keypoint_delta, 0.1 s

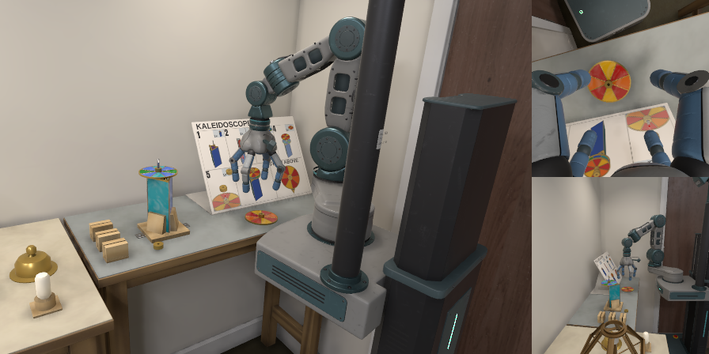R -3 392 1124, 0 100 0, -92 0 39, 111, tips 0 -65 158, 65 0 158, 0 65 158, -65 0 158. Base. Camera 518, 2 32 95, 100 -7 0

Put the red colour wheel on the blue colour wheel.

R519549507498499502506500497t500500499i500500500m500500500r500500500 B500500500
